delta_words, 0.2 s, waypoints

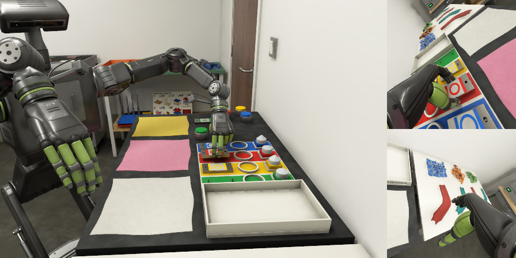R -220 264 440, 0 100 0, 77 0 -64, 96, tips 15 -12 123, 21 106 124, 4 106 125, -13 107 122, -28 104 102. L 71 454 882, -5 100 -4, -6 4 100, 45, tips 15 -16 124, 24 -76 126, 7 -76 125, -10 -43 56, -22 -42 51. Base. Camera 494, -1 38 92, 100 2 0

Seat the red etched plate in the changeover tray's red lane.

R right 0 tipaway 0 L down 3 tipaway 0 close 15t501479496i499510498m499510497r500500500l501501500 B500500500
